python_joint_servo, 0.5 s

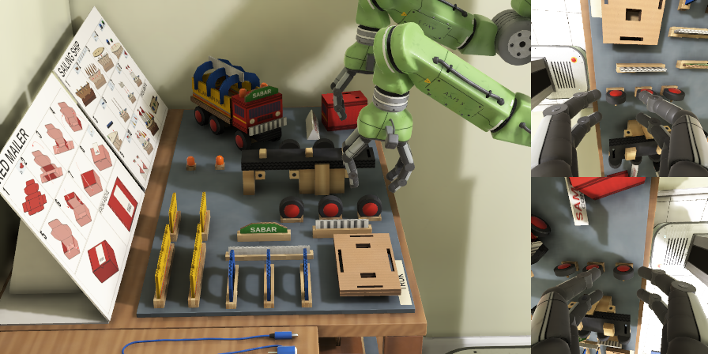R joints -5 -23 37 103 59 -140 -119, 413 -147 106, 14 10 -98, -99 0 -14, 52, tips 18 -34 147, 18 34 147, -18 34 147, -18 -34 147. L joints -5 -1 -3 127 122 152 -56, 413 145 105, 14 -10 -98, 99 0 14, 53, tips 18 35 147, 18 -34 147, -18 -34 147, -18 34 147. Torso joints 788. Base. Camera 577 1554 833, 2 -89 -46, -100 -1 -3
right.servo_j([-0.083, -0.401, 0.647, 1.804, 1.035, -2.439, -2.085])
right.gripper.move(0.052)
right.move_thumb(0.018, -0.034, 0.147)
right.move_index(0.018, 0.034, 0.147)
right.move_middle(-0.018, 0.034, 0.147)
right.move_ring(-0.018, -0.034, 0.147)
left.servo_j([-0.087, -0.018, -0.045, 2.215, 2.130, 2.657, -0.986])
left.gripper.move(0.053)
left.move_thumb(0.018, 0.035, 0.147)
left.move_index(0.018, -0.034, 0.147)
left.move_middle(-0.018, -0.034, 0.147)
left.move_ring(-0.018, 0.034, 0.147)
torso.move(0.788)
base.move(0.000, 0.000, 0.000)

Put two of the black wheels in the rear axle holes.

right.servo_j([-0.083, -0.405, 0.667, 1.808, 1.066, -2.479, -2.053])
left.servo_j([-0.087, -0.010, -0.036, 2.224, 2.065, 2.734, -1.050])
left.move_thumb(0.018, 0.034, 0.147)
torso.move(0.747)
